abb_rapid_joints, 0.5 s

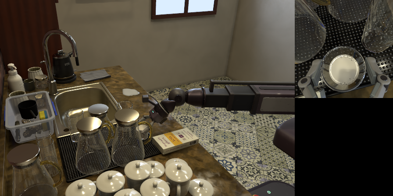R joints -64 74 74 16 -42 158, 354 710 858, 15 75 -65, 98 -20 0, 61. Torso joints 484. Camera -418 1051 1454, 79 -38 -48, -42 -91 1
MoveAbsJ [-64.0,73.8,73.7,16.4,-42.5,158.4], vmax, fine, tool0;
g_MoveTo 60.8;
Set_torso [484.4];

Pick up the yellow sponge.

MoveAbsJ [-63.9,73.7,73.7,16.5,-42.5,158.3], vmax, fine, tool0;
Set_torso [498.3];
